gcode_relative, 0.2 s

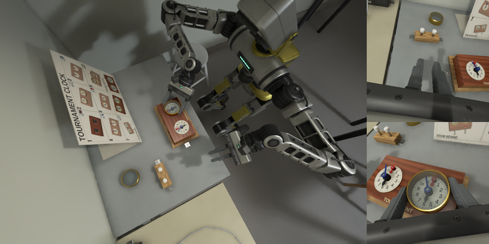R 482 8 871, 69 40 -61, 51 -86 0, 74. L 444 297 956, 80 -15 -58, -18 -98 0, 17. Base. Camera 595 316 1578, -17 -29 -94, -89 45 2

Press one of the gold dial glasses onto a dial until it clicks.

T1 G91 G1 X-0.7 Y-0.2 Z-1.6 A0.0 B0.0 C0.0 S61.7
